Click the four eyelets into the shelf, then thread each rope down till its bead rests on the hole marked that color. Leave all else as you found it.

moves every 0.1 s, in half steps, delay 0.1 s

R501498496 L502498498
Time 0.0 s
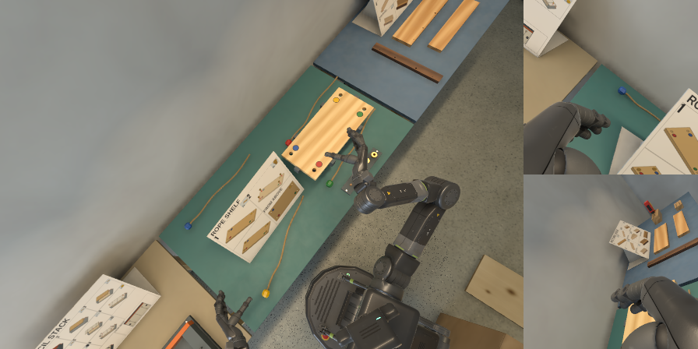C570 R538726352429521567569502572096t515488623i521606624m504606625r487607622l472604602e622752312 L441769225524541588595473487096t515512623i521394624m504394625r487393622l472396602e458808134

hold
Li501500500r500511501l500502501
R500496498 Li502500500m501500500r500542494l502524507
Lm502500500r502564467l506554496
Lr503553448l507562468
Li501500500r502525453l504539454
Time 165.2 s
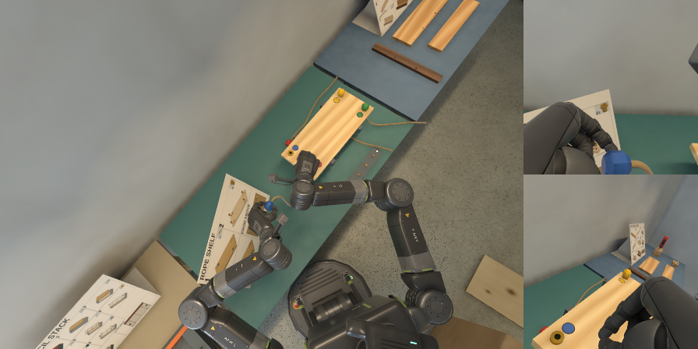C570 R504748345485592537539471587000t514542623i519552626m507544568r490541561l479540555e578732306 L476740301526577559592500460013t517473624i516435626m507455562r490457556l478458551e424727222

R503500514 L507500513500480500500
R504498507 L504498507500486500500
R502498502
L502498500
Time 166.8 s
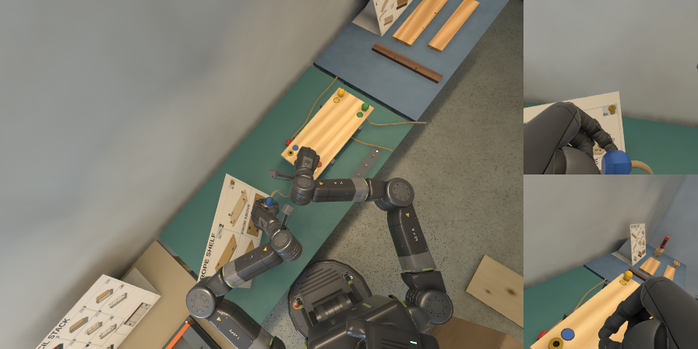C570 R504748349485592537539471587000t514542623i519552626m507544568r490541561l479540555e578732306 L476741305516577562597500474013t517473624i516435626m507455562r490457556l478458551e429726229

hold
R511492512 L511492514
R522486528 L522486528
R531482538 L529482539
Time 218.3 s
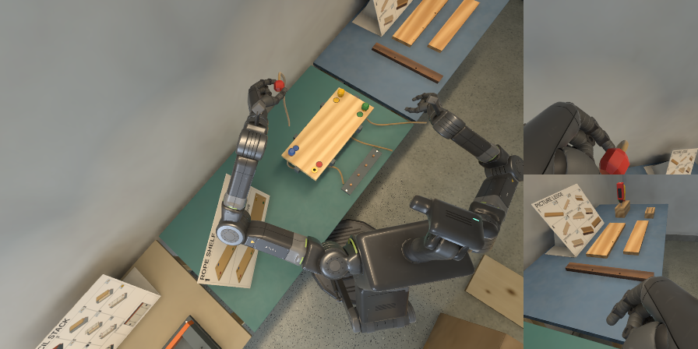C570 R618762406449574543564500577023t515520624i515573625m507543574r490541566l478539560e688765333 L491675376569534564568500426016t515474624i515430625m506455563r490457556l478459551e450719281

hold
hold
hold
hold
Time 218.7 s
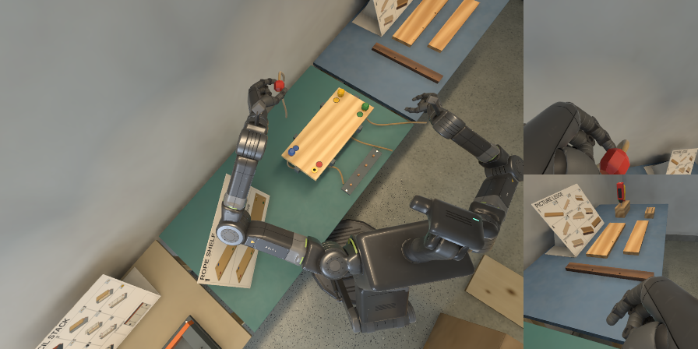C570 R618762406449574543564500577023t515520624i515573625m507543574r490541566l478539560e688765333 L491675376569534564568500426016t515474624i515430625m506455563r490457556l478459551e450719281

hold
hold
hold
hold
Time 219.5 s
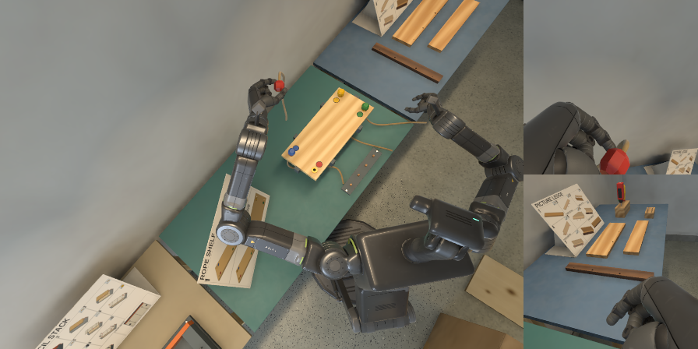C570 R618762406449574543564500577023t515520624i515573625m507543574r490541566l478539560e688765333 L491675376569534564568500426016t515474624i515430625m506455563r490457556l478459551e450719281

hold
hold
hold
B498501501
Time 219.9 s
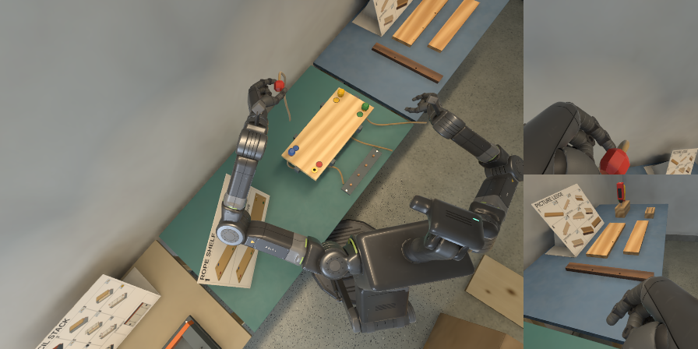C570 R618762406449574543564500577023t515520624i515573625m507543574r490541566l478539560e688765333 L491675376569534564568500426016t515474624i515430625m506455563r490457556l478459551e450719281

B490504506
B479508513
B468511520
B457515525
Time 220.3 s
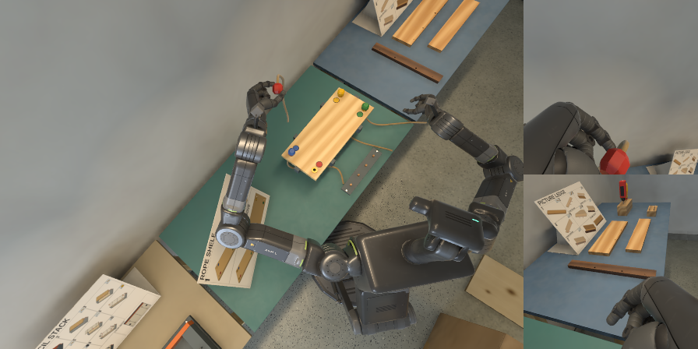C570 R614763402447574541562500579023t515520624i515573625m507543574r490541566l478539560e684765328 L487675370568534565569499428016t515474624i515430625m506455563r490457556l478459551e448719269

B449517530
Lt502486497 B442520534
B438521538
B436522539
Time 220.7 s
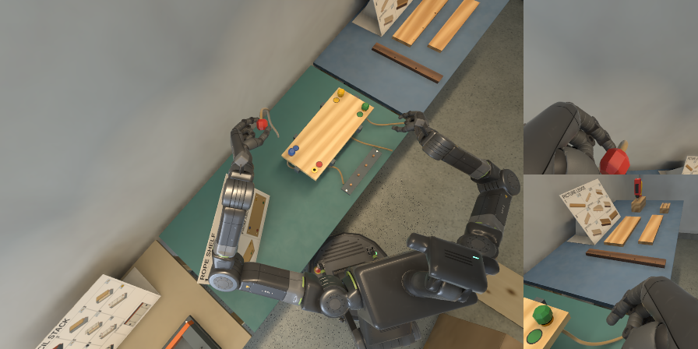C570 R600762383444574537555500583023t515520624i515573625m507543574r490541566l478539560e677765318 L476675340563534570575500434016t515474624i515430625m506455563r490457556l478459551e446719242

B436521539
B437521538
B441520536
B447518532
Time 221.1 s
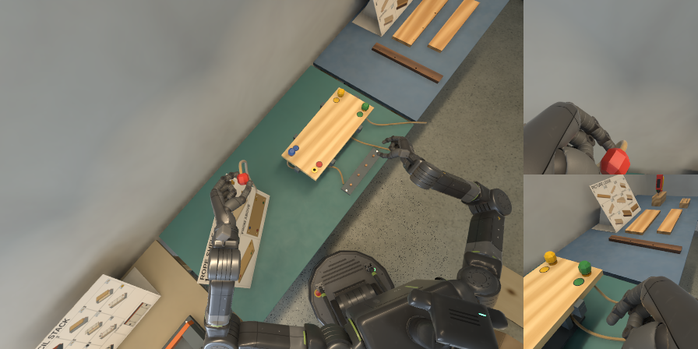C570 R581762353440574530545500590023t515520624i515573625m507543574r490541566l478539560e664765297 L463675295553534578582500443016t516474625i515430625m506455563r490457556l478459551e446719190

B454516528
B463513522
L502500508 B474509516
B486505509
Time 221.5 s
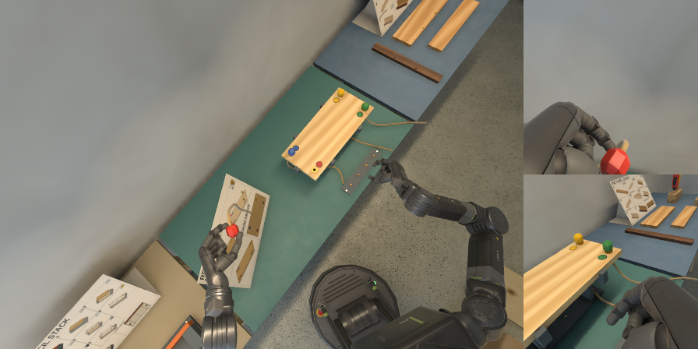C570 R572761333438574526538499593023t515520624i515573625m507543574r490541566l478539560e660765285 L459674266547533582587500450016t516474625i515430625m506455563r490457556l478459551e449719164

hold
hold
hold
hold
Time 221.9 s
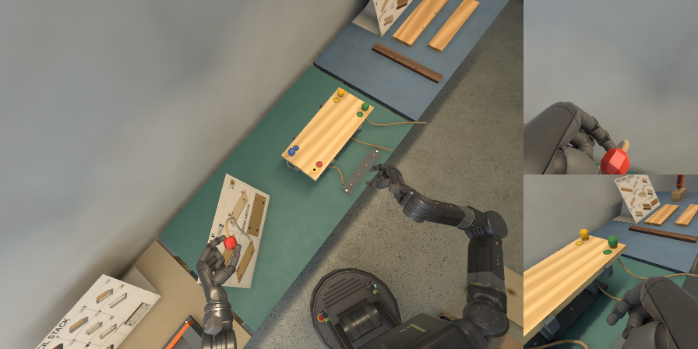C570 R571762332438574525537500593023t515520624i515573625m507543574r490541566l478539560e659765284 L458675264546534582587500451016t516474625i515430625m506455563r490457556l478459551e449719162

hold
hold
hold
hold
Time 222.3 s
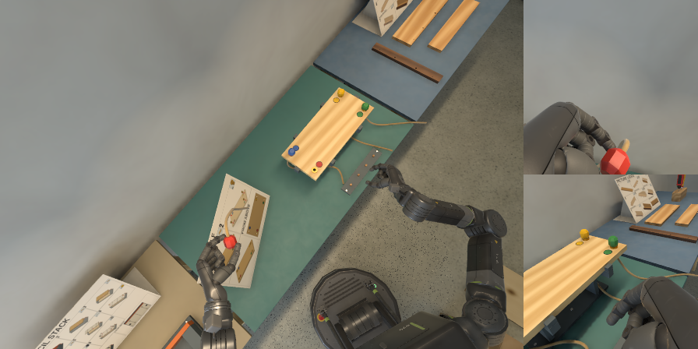C570 R570762332438574525537500593023t515520624i515573625m507543574r490541566l478539560e659765285 L458675264546534582587500451016t516474625i515430625m506455563r490457556l478459551e449719162

hold
L502498500
hold
hold
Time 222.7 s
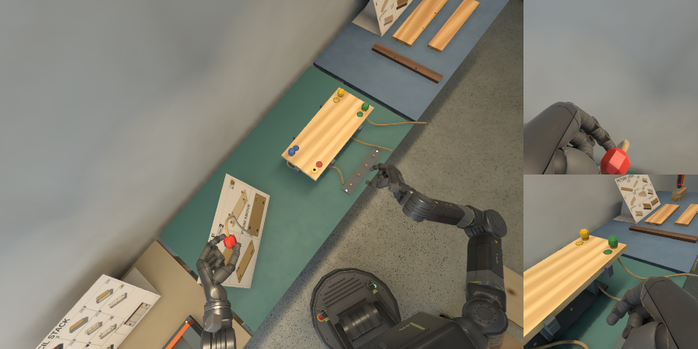C570 R570762332438574525537500593023t515520624i515573625m507543574r490541566l478539560e659765284 L458675264546534582587500451016t516474625i515430625m506455563r490457556l478459551e449719162

hold
hold
hold
hold
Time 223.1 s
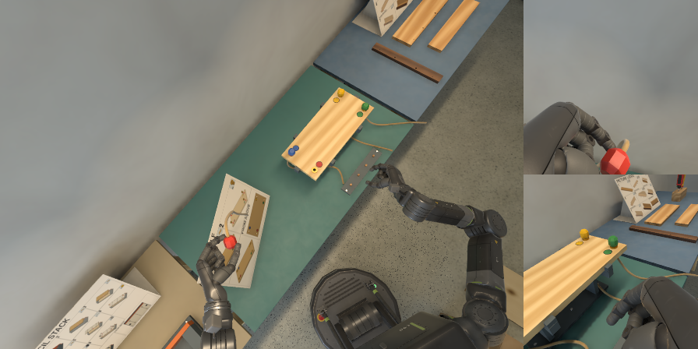C570 R570762332438574525537500593023t515520624i515573625m507543574r490541566l478539560e659765284 L458675264546534582587500451016t516474625i515430625m506455563r490457556l478459551e449719162

hold
hold
hold
R502496500t500502500i500498500 L522516495495500503500
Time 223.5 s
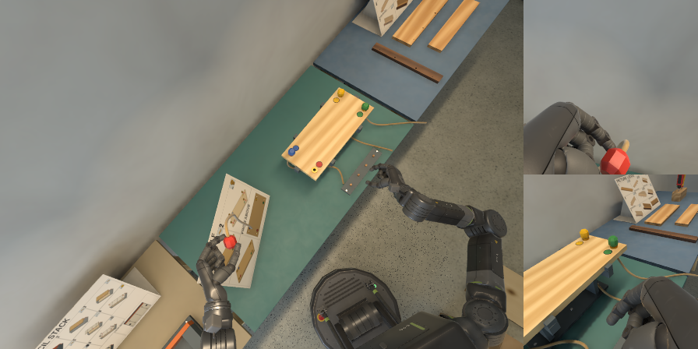C570 R570762332438574525537500593023t515520624i515573625m507543574r490541566l478539560e659765284 L458675264546534582587500451016t516474625i515430625m506455563r490457556l478459551e449719162

Rt500505500i500495500 L543538491487500507500
L565560488482500512500
R502500498t500501500i500499500 L575572486478500513500
Rt500505499i500495499l501500499 L579580487474502514500
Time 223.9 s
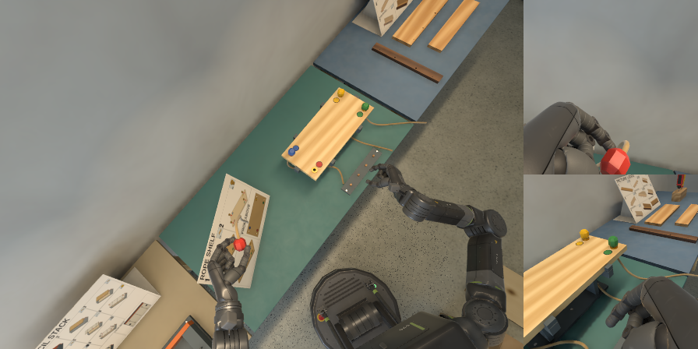C570 R570762332438574525537500593017t515525624i515569625m507543574r490541566l478539560e659765285 L467684262544544578587500451016t516474625i515430625m506455563r490457556l478459551e449721160

Rt500501500i500498500l501500500 L577582488474502514500
Rt500504499i500496499 L569588489475502516500
R499500496t500509498i501491498m500500498r500500498l500501498 L558594494475502516500e502496508
R483508485500496500500t500502500i500498500m499500500r500499500l500501500 L543602499476502513500
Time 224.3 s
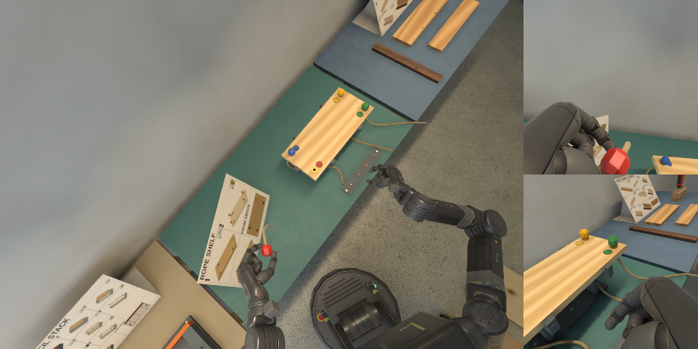C570 R570762332438574525537500593013t515526624i515567625m507543574r490541566l479539559e659765285 L480700260540559571587500451016t516474625i516430625m506455563r490457556l478459551e449721161

R462518473500492500500t500506499i500494499m500500499r500500499l500500499 L530602508478500511500
R440530460500488500500t500494502i499506502m500500502r500500502l500500501 L539586530483500508500
R426538450500486500500i499505501r500500501 L559558555489500506500
R421542445500484500500l500500501 L577530573
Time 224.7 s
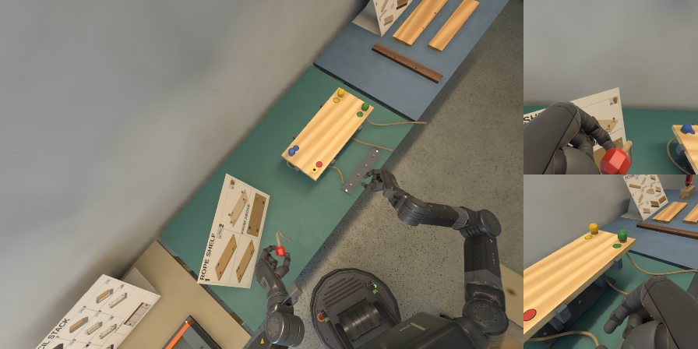C570 R562766326437575521531500595008t515530624i515564625m506543574r490540565l479539559e652770285 L490722263535572560587500450016t516474625i516430625m506455563r490457556l478459551e449721170

R423542445500484500500e449528503 L582512578e529472608
R423542445500484500500e449526501 L572502566
R420540443500484500500e445526500 L556498549
R420538443500484502500 L535498529
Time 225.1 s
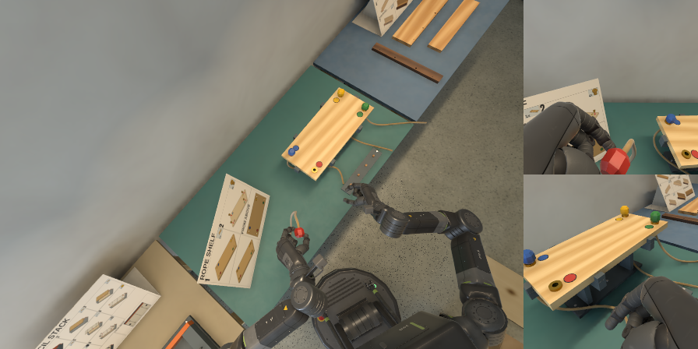C570 R547774316435575514522500598014t515526625i515567625m506543575r490540566l479539559e644774286 L503725277534573559587500450016t516474625i516430625m506455563r490457556l478459551e453717186

R422538443500484502500 L522498518
R437532454500486500500 L510498506
R456522468500490500500
R480508484
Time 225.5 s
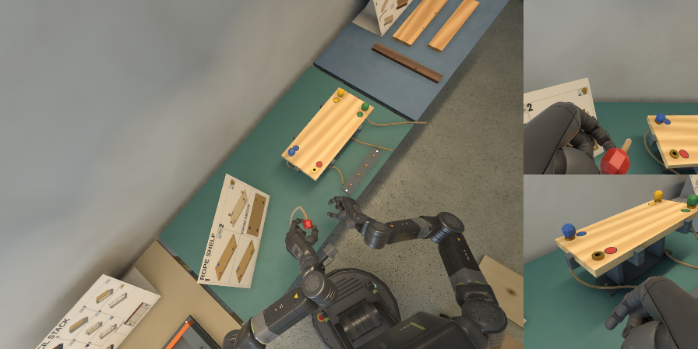C570 R532782305434574507511500599014t515526625i515567625m506543575r490540566l479539559e633780284 L508725282534573559587500450016t516474625i516430625m506455563r490457556l478459551e457716193

R494502493
R502498498
hold
hold
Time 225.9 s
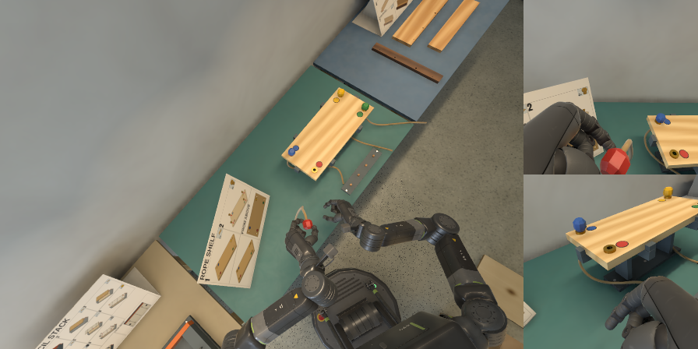C570 R529784303433574506509500600014t515526625i515567625m506543575r490540566l479539559e630781283 L508725282534573559587500450016t516474625i516430625m506455563r490457556l478459551e456716193

hold
hold
hold
hold
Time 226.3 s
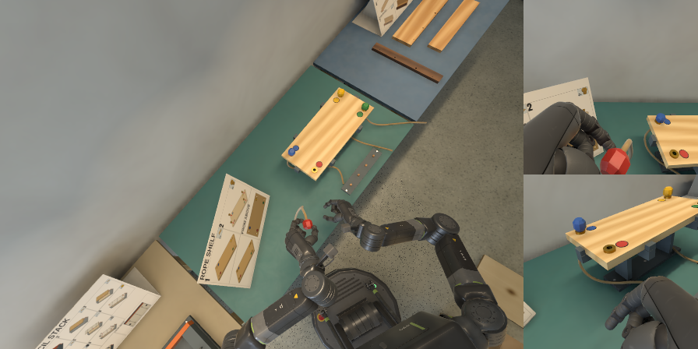C570 R529784303433574506509500600014t515526625i515567625m506543575r490540566l479539559e631781283 L508725282534573559587500450016t516474625i516430625m506455563r490457556l478459551e456716193

hold
hold
hold
R479494496495500497500
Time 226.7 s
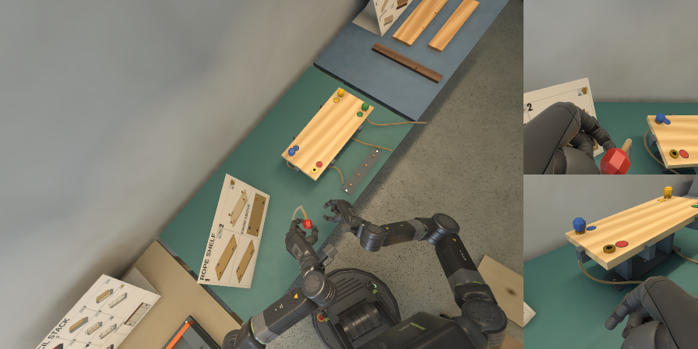C570 R529784303433574506509500600014t515526625i515567625m506543575r490540566l479539559e631781283 L508725282534573559587500450016t516474625i516430625m506455563r490457556l478459551e456716193

R454492496490498494500e445484510
R427488495486498493500e416476510
R415488494484498491500e405472504
R408490491484498491500e397472498 L502498498
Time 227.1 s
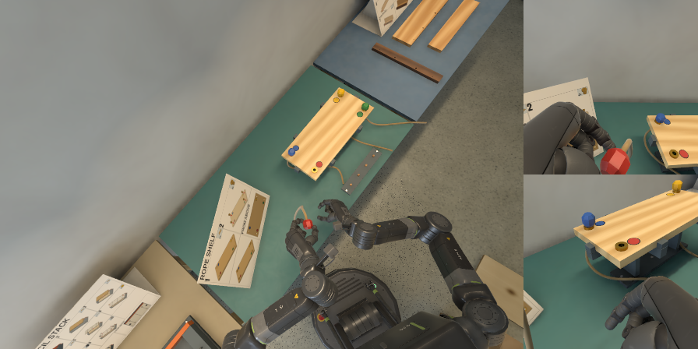C570 R521783303436577501508505600014t515526625i515567625m506543575r490540566l479539559e621779285 L508725282534573559587500450016t516474625i516430625m506455563r490457556l478459551e457716193

R410496491486498491500e404472492
R427504491490500494500
R443506492
R466506495
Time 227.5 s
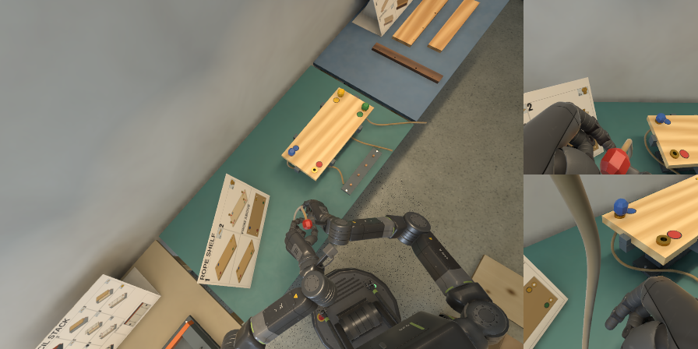C570 R503783301441580492508515599014t515526625i515567625m506543575r490540566l479539559e602773283 L508725282534573559587500450016t516474625i516430625m506455563r490457556l478459551e457716193

R481504496
R493502497
hold
hold
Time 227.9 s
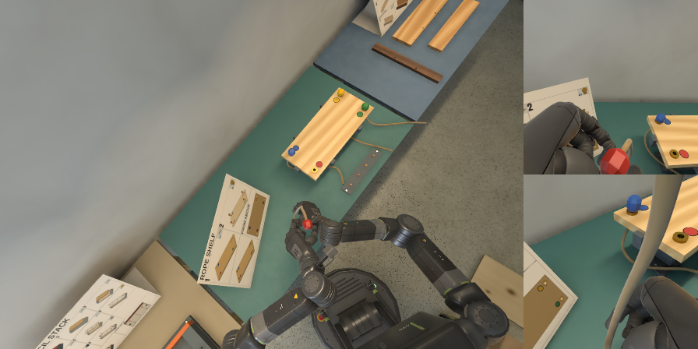C570 R497784300441580492508515598014t515526625i515567625m506543575r490540566l479539559e597773282 L508725282534573559587500450016t516474625i516430625m506455563r490457556l478459551e457716193

hold
hold
hold
R504496501
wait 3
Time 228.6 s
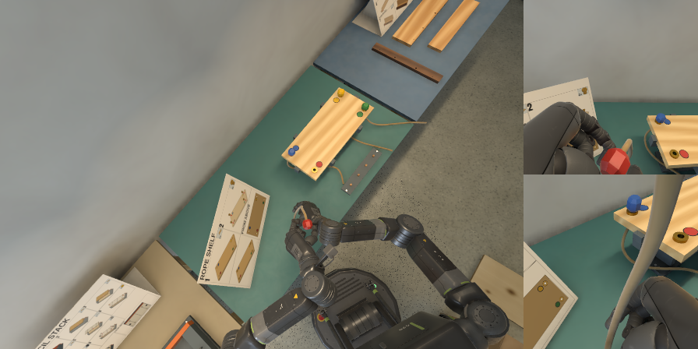C570 R498784300441580492508515598014t515526625i515567625m506543575r490540566l479539559e597773282 L508725282534573559587500450016t516474625i516430625m506455563r490457556l478459551e457716193

R507500496t499507500i500495500 Lt501479494i503521494
R509500496 Lt501476492i503524492
Rt500507500i501495500 Lt501475492i503525492
Rt500506500i500494500
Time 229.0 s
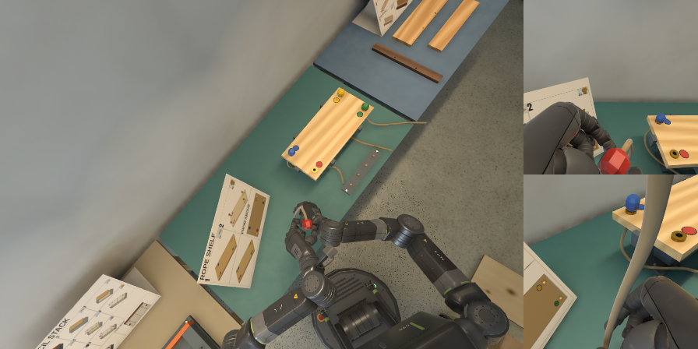C570 R498784300441580493508515599006t515532625i515563626m506543575r490540566l479539559e598774282 L508725282534573559587500450015t515473624i515431625m506455563r490457556l478459551e457716193

R504498499t500506499i500495500 Lt502475492
Rt500506500i500495500
Rt500506500i501494500
Rt500505500i501494500
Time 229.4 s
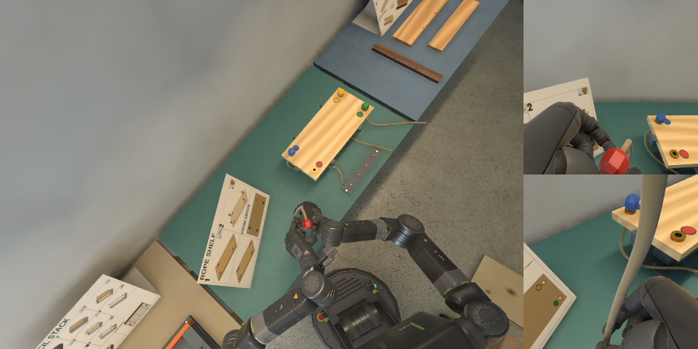C570 R499784300441580492508515598000t515537625i516558626m506543575r490540566l479539559e598774282 L508725282534573559587500450015t515473624i515431625m506455563r490457556l478459551e457716193

Rt500508499i501493499
R502496500t500509499i501491498 L501498496
R502484502t501511497i502490497m500500499 L488496472
R505472505502502498500t502520492i504479492m500500497r500500497l500500498 L475496448498500500500
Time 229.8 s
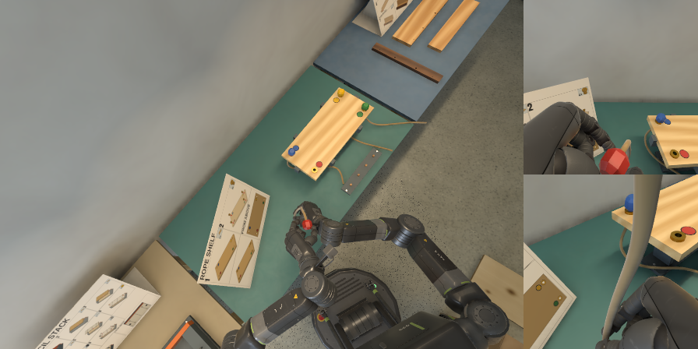C570 R499784300441580492508515598000t515538626i516558627m506543575r490540566l479539559e598774282 L508725281534573559587500450015t515473624i515431625m506455563r490457556l478459551e456716193

R505466505503502497500t503530487i506470487l501500497 L463496430
R505462505506504499500t502532486i504469486m500500497r500500497 L462494428498502502500
R508436510508506498500t501531486m500500497r500500497l501501497 L458486429
R512410518509508496500m500500497r500500497e483438518 L456478436497500503500
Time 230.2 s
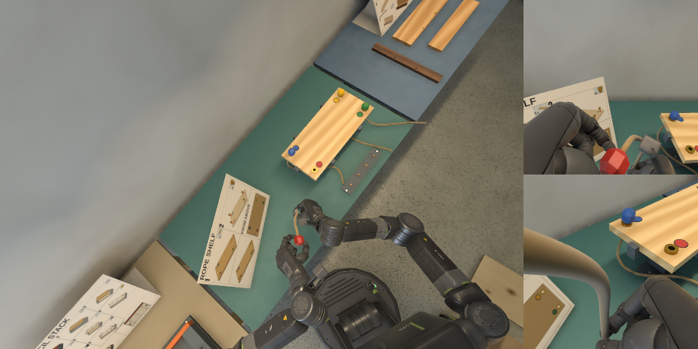C570 R499776302442581497511512599000t514538626i516554626m506543571r490540562l479539556e596769283 L499724266534574558586500450015t515473624i515431625m506455563r490457556l478459551e451719177

R513392524511508496500m500500497l500500498e488404529 L458472448
R515394523513508495500m500500497r500500497l500500498e498388531 L468470464
R517394523513508495500m500500497l500500498e499382525 L476466483
R516394525511510494500m500500497r500501497l500501498e501390514 L483464496498500500500
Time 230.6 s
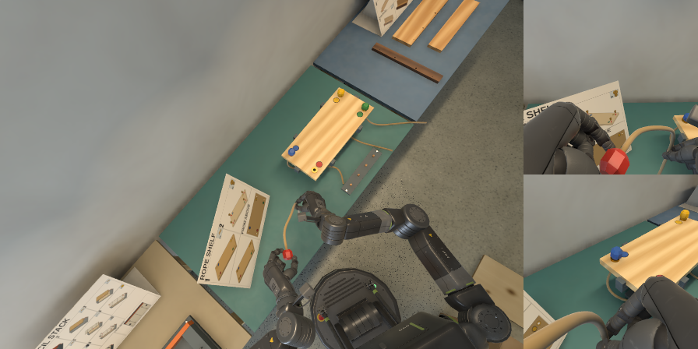C570 R501757307444583506516504599000t514538626i516554626m507543567r490540560l479540554e595754288 L491720258533575558587500450015t515473624i515431625m506455563r490457556l478459551e449720168

R519398533511510494500m500500497l500501498e504392507 L490464512
R523402542513510495500e507410503 L500464529498500502500e508476527
R533418556513510495500m500501498r499501499l500501499e513436501 L511474551
R539432569513508495500l500501499e515454503 L523486571498500502500
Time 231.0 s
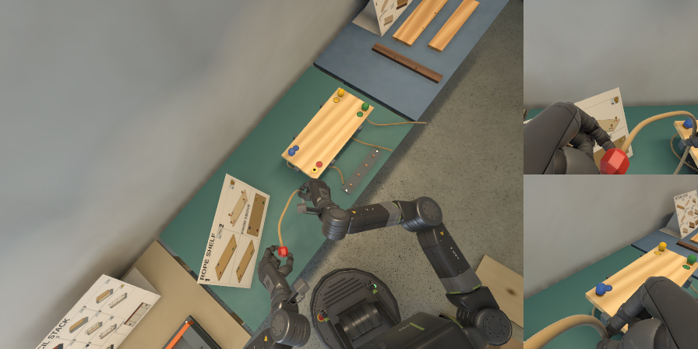C570 R505737314449584517523494597000t514538626i516554626m507543564r490541557l478541552e596733290 L489713262533576557587500450015t515473624i515431625m506455563r490457556l478459551e450717170

R545456584511508496500 L532508589
R546476588509508496500m500501499r500501499 L537520594
R538490574508506498500 L534524581
R532498554508504498500r500502499 L528522564
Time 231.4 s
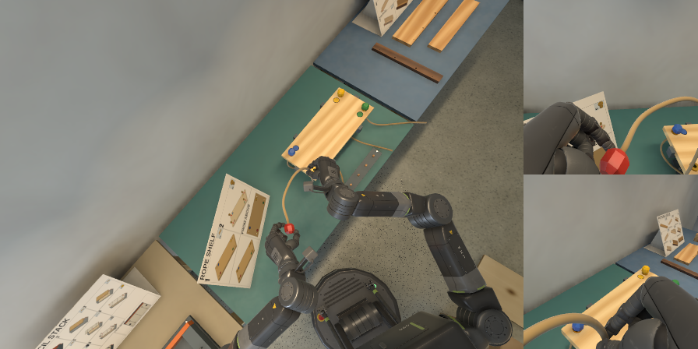C570 R514729332453584526528487595000t514538626i516554626m507545563r490542556l478542551e600726291 L495715280532577555586500450015t515473624i515431625m506455563r490457556l478459551e454714185

R526500544506502499500 L524520552
R526500544506504499500 L523520550
R527502547504504499500 L524522556500500500500e522498544
R527504547504504499500 L525522558
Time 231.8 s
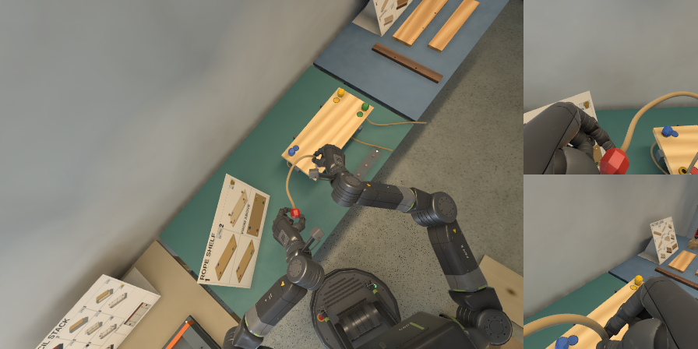C570 R519730342454584530530483594000t514538626i516554626m506545563r490543556l478542551e604727292 L499720291532576556587500450015t515473624i515431625m506455563r490457556l478459551e458714196

R523502540504502499500 L520514547
R516502525 L514510528
R508498509 L508502510
hold
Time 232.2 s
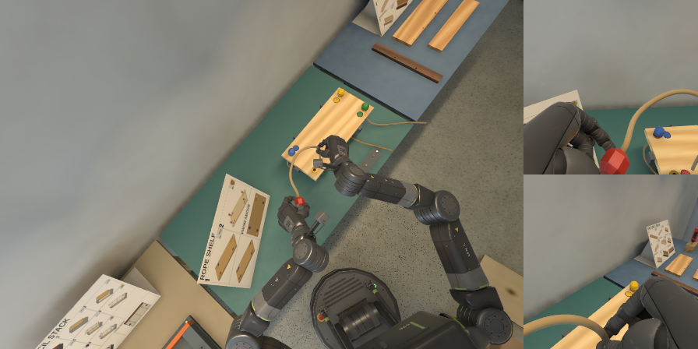C570 R522731350455584532531481593000t514538626i516554626m507545563r490543556l478542551e607728293 L503723300532577555587500450015t515473624i515431625m506455563r490457556l478459551e462714203

hold
hold
hold
hold
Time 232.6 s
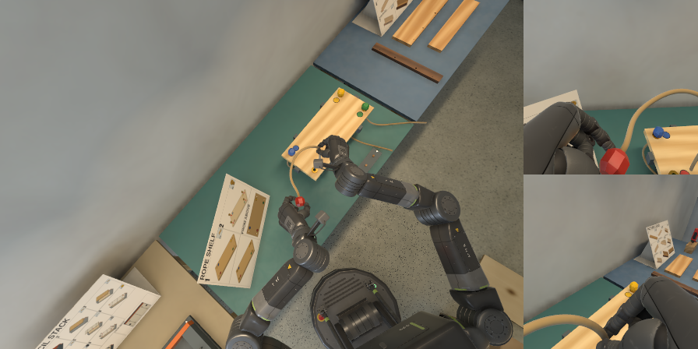C570 R522731349455583532531481593000t514538626i516554626m507545563r490543556l478542551e607728293 L503723300532577556587500450015t515473624i515431625m506455563r490457556l478459551e462714203

hold
hold
R499498496
hold
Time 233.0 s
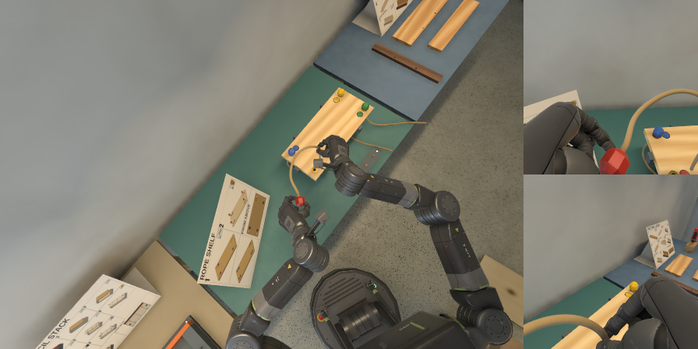C570 R522731349455583532531481593000t514538626i516554626m507545563r490543556l478542551e607728293 L503723300532577556587500450015t515473624i515431625m506455563r490457556l478459551e462714203

R502498498
hold
hold
hold
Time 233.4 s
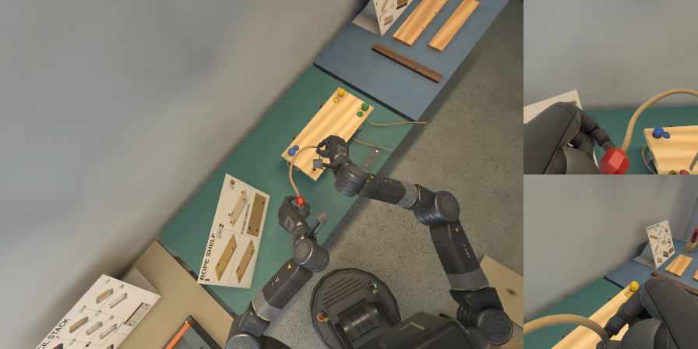C570 R522731349455583532531481593000t514538626i516554626m507545563r490543556l478542551e606728293 L503723300532577556587500450015t515473624i515431625m506455563r490457556l478459551e462714203

hold
hold
hold
hold
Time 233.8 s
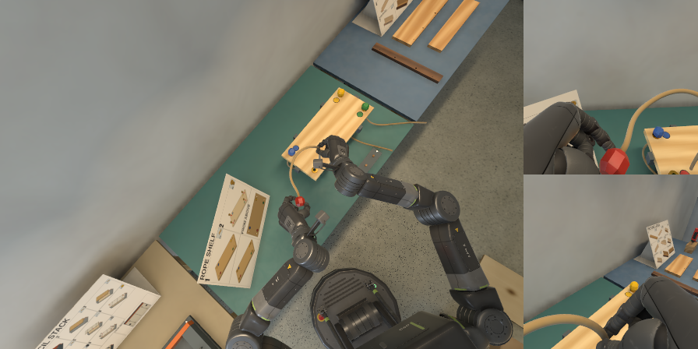C570 R522731349455583532531481593000t514538626i516554626m507545563r490543556l478542551e607728293 L503723300532577556587500450015t515473624i515431625m506455563r490457556l478459551e462714203

hold
R498498492497500503500 L498498492
R495500487493500506500 L493500487
R492504481490500510500 L490502480
R489504478488500513500 L489504476
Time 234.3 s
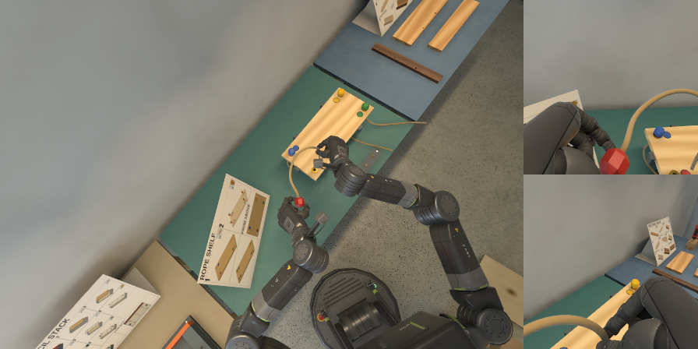C570 R522731348454583530532484593000t514538626i516554626m507545563r490543556l478542551e606728293 L502723299532577556587500450015t515473624i515431625m506455563r490457556l478459551e462715202

R491504479490500510500 L489504478
R495502485491500508500 L493502485
R498500492 L498500492
hold
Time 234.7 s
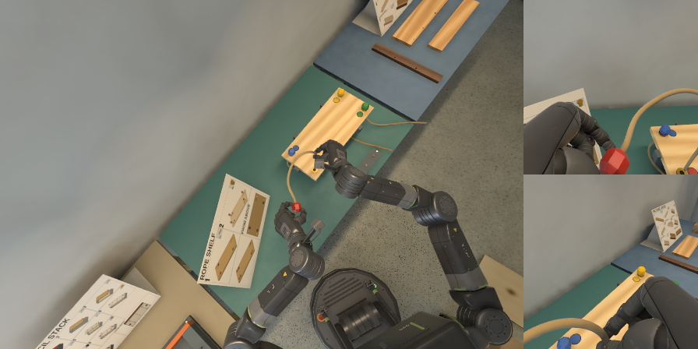C570 R519732345448582524532493594000t514538626i516554626m507545563r490543556l478542551e606730293 L500724295532577556587500450015t515473624i515431625m506455563r490457556l478459551e459716199

hold
hold
hold
hold
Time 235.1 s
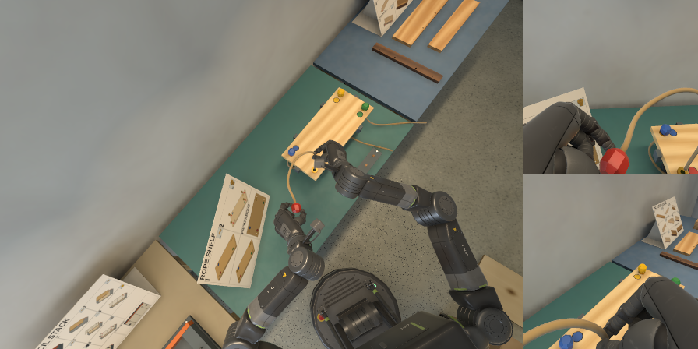C570 R519732344447582524533494594000t514538626i516554626m507545563r490543556l478542551e606730293 L500724295532577556587500450015t515473624i515431625m506455563r490457556l478459551e459716199

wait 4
R502502498 L502502498
R501506496 L499506496
R501510496 L499510496
R502512498 L501512496
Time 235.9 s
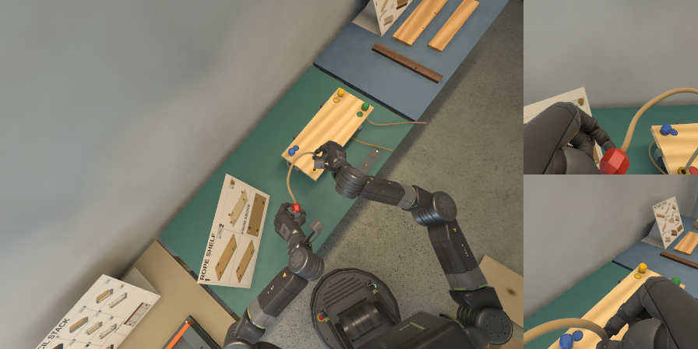C570 R519733344447582524533494594000t514538626i516554626m507545563r490543556l478542551e606731293 L499725295532577556587500450015t515473624i515431625m506455563r490457556l478459551e459717198

R502514498 L503514497
R502516498 L502516500
R502518498 L502518500
R502520500 L502520498
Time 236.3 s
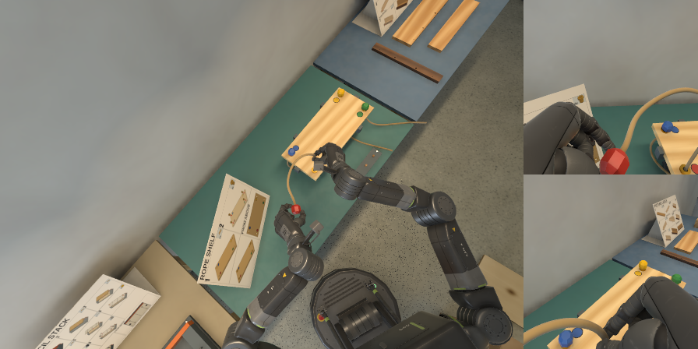C570 R519737344447582524533494594000t514538626i516554626m507545563r490543556l478542551e606733293 L499729295532577556587500450015t515473624i515431625m506455563r490457556l478459551e458718198

L502512498
R503504497 L502504498
hold
hold
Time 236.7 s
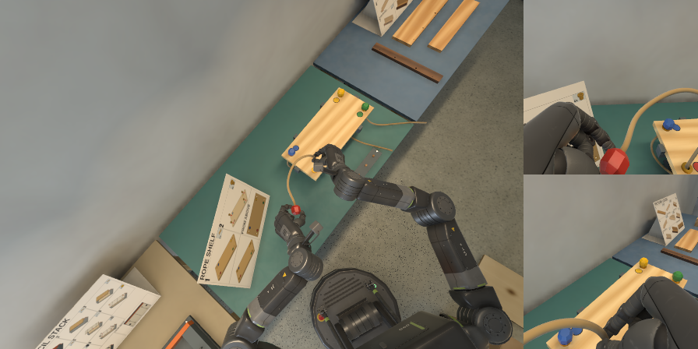C570 R519739344447582524533494594000t514538626i516554626m507545563r490543556l478542551e607734293 L499731295532577556587500450015t515473624i515431625m506455563r490457556l478459551e458720198

hold
R502508500 L502504500
R502522500 L504512499
R505544503 L504524501
R510562506 L507534503e498510500
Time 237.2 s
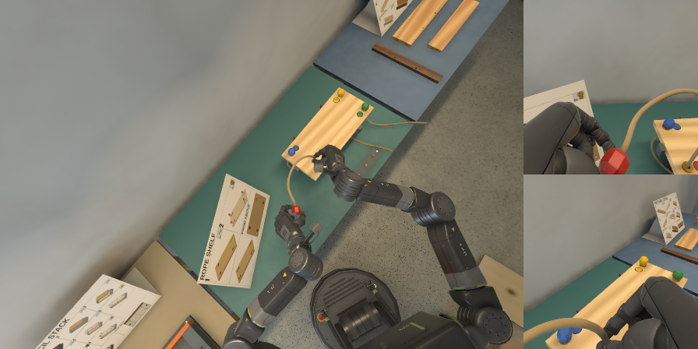C570 R519741344447582524533494594000t514538626i516554626m507545563r490543556l478542551e607736294 L500733295532577556587500450015t515473624i515431625m506455563r490457556l478459551e458721198

R512584508 L507548505
R512598508 L510554506
R510604506e518556498 L510558506
R507602505e518548496 L510556506
